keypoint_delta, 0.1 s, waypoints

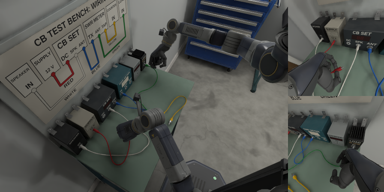R 78 653 680, 10 69 -71, -81 47 35, 12, tips 18 28 106, 17 66 108, 7 44 74, -10 40 66, -21 39 60. L -76 701 337, 5 92 38, 95 -17 28, 0, tips 19 -35 106, 22 -55 108, 7 -46 62, -10 -43 55, -22 -42 51. Base. Camera 1602, 0 80 60, 100 1 0

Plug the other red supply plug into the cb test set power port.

R500500500496502502503498499t500501500i501499500m500499499r500500500l500500500 L498499502503500503496502496t503488493i500511494m500500500r500499500l500500500 B500500500
